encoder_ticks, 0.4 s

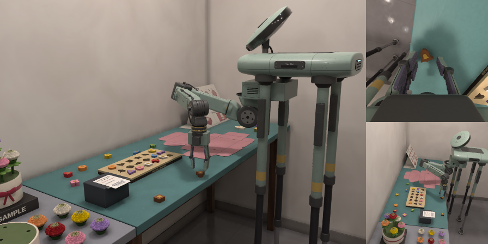R joints -14 107 -83 127 108 -85 37, 291 370 850, 0 0 -100, 97 25 0, 46. Torso joints 589. Base. Camera -411 1501 1331, 56 -80 -22, -82 -56 -2
1886,3265,1099,3489,3273,1080,2463,46,589,0,0,2048

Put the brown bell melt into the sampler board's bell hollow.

1881,3248,1070,3498,3242,1096,2471,46,589,0,0,2048
